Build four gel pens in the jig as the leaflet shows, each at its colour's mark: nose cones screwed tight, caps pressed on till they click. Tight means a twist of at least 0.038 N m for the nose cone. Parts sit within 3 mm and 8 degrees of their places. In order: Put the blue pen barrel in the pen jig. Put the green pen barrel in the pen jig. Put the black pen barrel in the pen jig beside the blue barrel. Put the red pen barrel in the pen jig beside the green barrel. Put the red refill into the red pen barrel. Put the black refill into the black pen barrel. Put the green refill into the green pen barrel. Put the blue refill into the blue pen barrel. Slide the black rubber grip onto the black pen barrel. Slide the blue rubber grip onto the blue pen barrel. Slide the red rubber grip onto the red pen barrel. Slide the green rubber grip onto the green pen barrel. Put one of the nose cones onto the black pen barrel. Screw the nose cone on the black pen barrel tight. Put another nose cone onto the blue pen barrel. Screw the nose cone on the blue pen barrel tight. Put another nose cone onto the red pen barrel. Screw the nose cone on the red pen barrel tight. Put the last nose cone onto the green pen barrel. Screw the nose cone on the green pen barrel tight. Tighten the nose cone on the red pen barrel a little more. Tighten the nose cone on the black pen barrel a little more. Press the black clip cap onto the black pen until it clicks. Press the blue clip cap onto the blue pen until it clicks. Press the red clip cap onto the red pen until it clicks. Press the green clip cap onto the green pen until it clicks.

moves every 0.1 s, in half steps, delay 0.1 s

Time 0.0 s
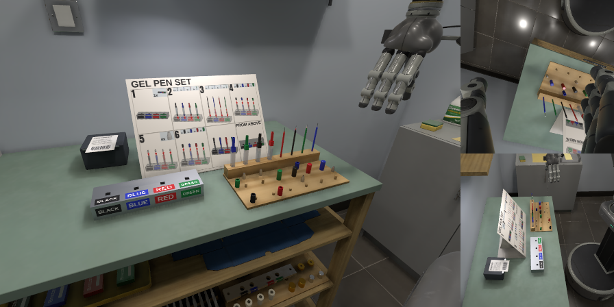C527 R605532397500600500421500439153t500408676i530590678m500590678r470590678e604445300

hold
Ri500503499r500503499
Ri500513494r500513494
Ri500520490r500520490
Ri500527483r500527483
Ri500521485r500521485
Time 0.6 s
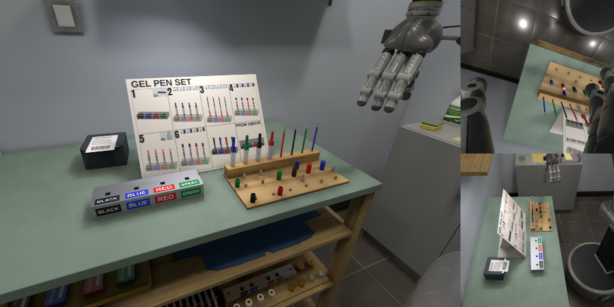C527 R605532397500600500421500439153t500408676i530606671m500590678r470606671e604445300

Ri500513490r500513490
Ri500507494r500507494
hold
hold
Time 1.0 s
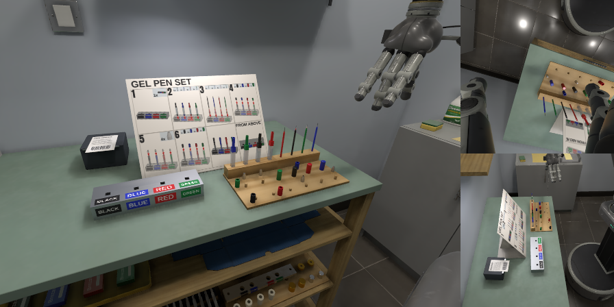C527 R605532397500600500421500439153t500407676i530624658m500590678r470624658e604445300

Ri500502498r500502498
Re502496501
R500502500e504490502
Re505486503
Re507482504
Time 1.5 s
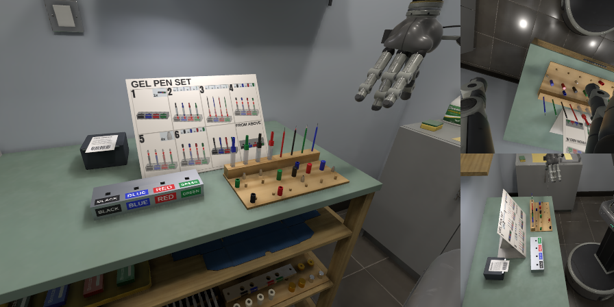C527 R605532398500600500421500439153t500407676i530623659m500590678r470623659e605444301

Re509478505
Re511476506
Re511474506
Re511472506
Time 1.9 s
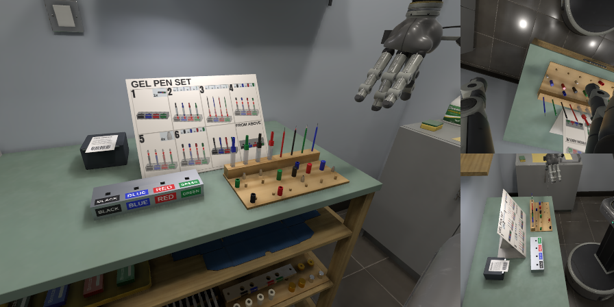C527 R605532398500600500421500439153t500407676i530623659m500590678r470623659e606439302

Re512472507
Re511472509
Re510474508
Re510476508
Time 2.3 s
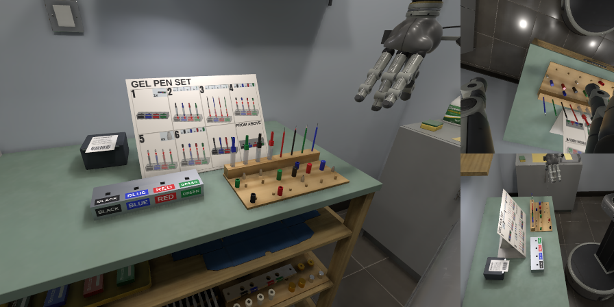C527 R605532398500600500421500439153t500407676i530623659m500590678r470623659e609433304

Re508478507
R500498500e506480506
Re506482506
R498498499e505486503
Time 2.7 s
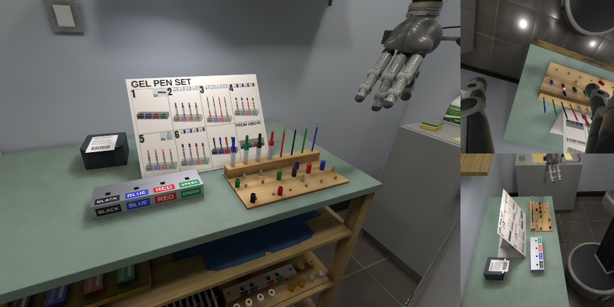C527 R605532398500600500421500439153t500407676i530623659m500590678r470623659e610428305

Re504490502
hold
hold
hold
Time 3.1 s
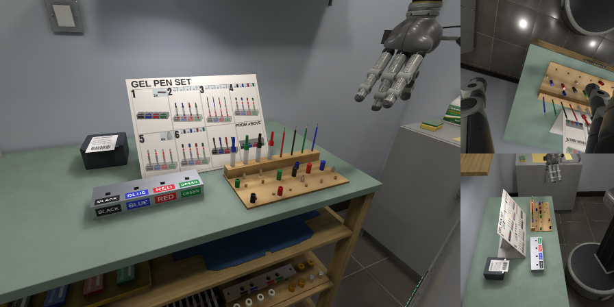C527 R605532397500600500421500439153t500407676i530623659m500590678r470623659e611426306

hold
R489500499t500507500i500502498m500494500r500502498
R476506498t500512500m500488500
R454512500500502500500t500511500m500489500
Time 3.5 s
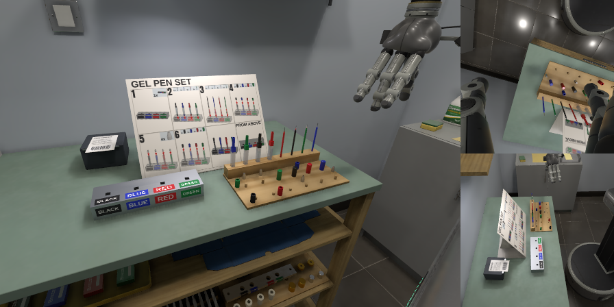C527 R603533397500600500421500439151t500412677i530622659m500586679r470622659e611426306

R435518498500506500500t500509499m500490499
R420520497499508502500t500507499m500490499
R411524496499510502500t500507500m500489500
R408526497499512502500t500507500m500488500e480504528
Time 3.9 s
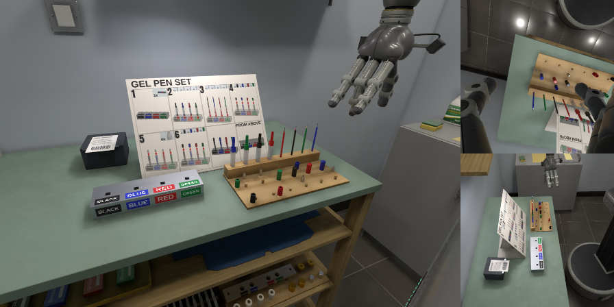C527 R588537397499600500418499443124t500424676i530622660m500571678r470622660e607425309

R408526497498512504500t500507500m500488500
R409524495498512504500t500508500m500488500
R408524497498512504500t500508499m500488500
R406524496498512504500t500508499m500488500
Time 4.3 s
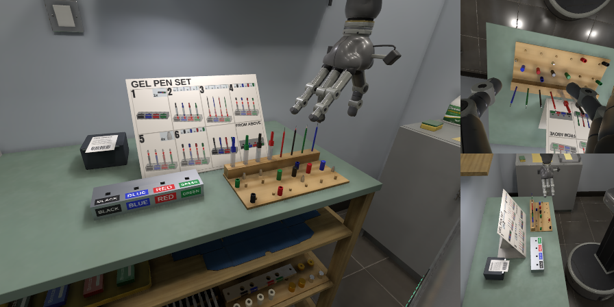C527 R567543396498600498413497451101t500432676i530622660m500556678r470622660e602426316

R410526498500512504500t500509500m500488500
R411524496501512503500t500509500m500488500e472512530
R409524495501510503500t500510500m500488500
R415522497499506502500t500510500m500488500
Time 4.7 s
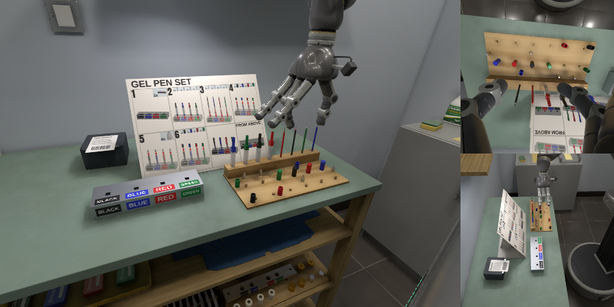C527 R547548395496600498408495460077t500442676i530622660m500541678r470622660e594428323

R429520497499504502500t500509500m500488500
R449514497t500512500m500488500
R470506497t500512500m500489500
R487502499t500512500m500495500
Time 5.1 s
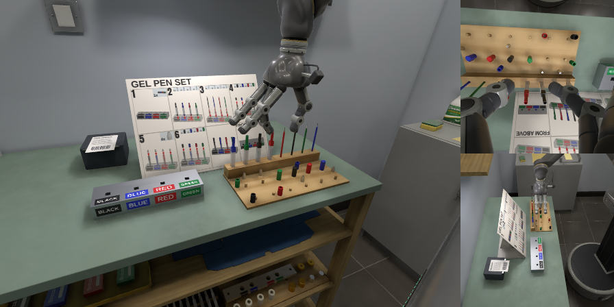C527 R533552394495600497407494463050t500454676i530622660m500527678r470622660e587431329

Rt500512500m500496500
Rt500512500
Rt500512500m500498500
Rt500505500
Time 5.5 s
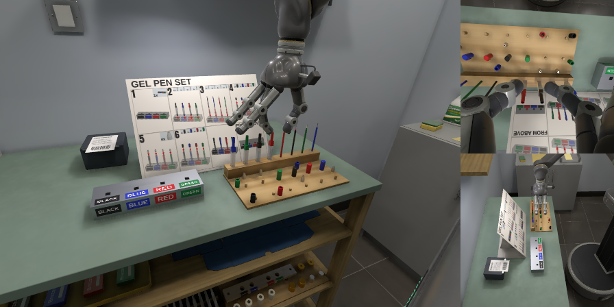C527 R532553395495600498407494463031t500468676i530622660m500521678r470622660e586431330

Rt500507497i500501499m500486495r500501499
Rt500505500i500503497m500499500r500503497
Rm500503501
hold
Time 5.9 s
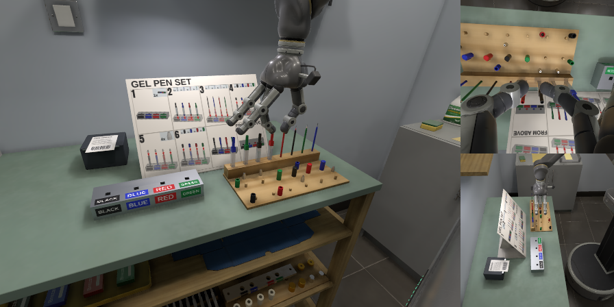C527 R532553395495600498407494463018t500475675i530621660m500516677r470621660e586431330

Rt500502501i500505496r500505496
Rt500501500
Rt500501500i500503497r500503497
hold
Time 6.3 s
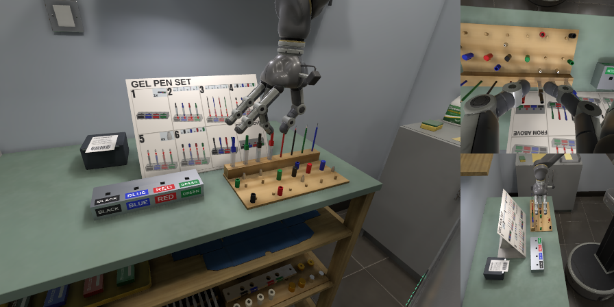C527 R532553395495600498407494463021t500477676i530624657m500520678r470624657e586431330

hold
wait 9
R487498502500496500500t500503499m500497499
R473498503500488500500t500509497i500495504m500488496r500495504
R453498506500468500500t500504499i500499501m500495499r500499501
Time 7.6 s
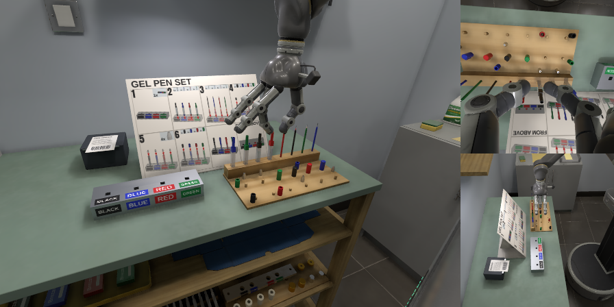C527 R531552395495600498408494461020t500477676i530625657m500520678r470625657e586431330

R438498509500448500500t500509497i500495504m500488496r500495504
R432498511500436500500t500497501i500503498m500506502r500503498e469528531
R431500510500432500500t500496502e467530530
R431504510502436501500m500508503e460528531
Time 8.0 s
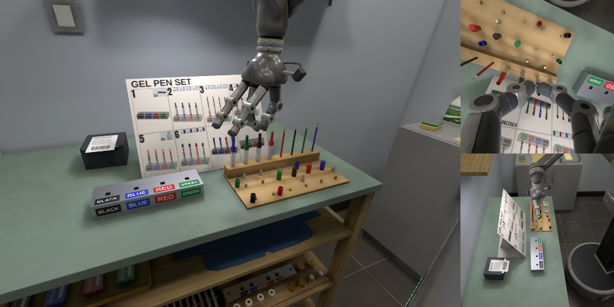C527 R519552396496600495427494432003t500484674i530622659m500510675r470622659e580435335

R433508509502444501500e457526529
R450512507500466500500e468522521
R471516502500486500500e481518514
R488510500
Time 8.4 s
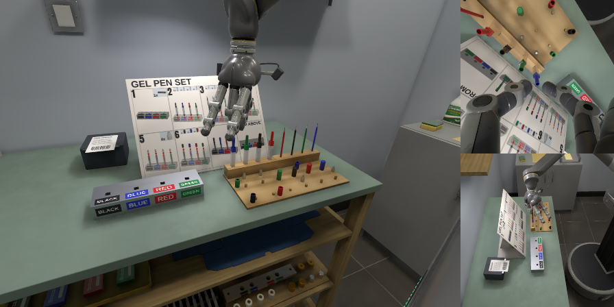C527 R506553398498600494459494409015t500480676i530624658m500518678r470624658e572441341

R497502501
hold
hold
R500506500
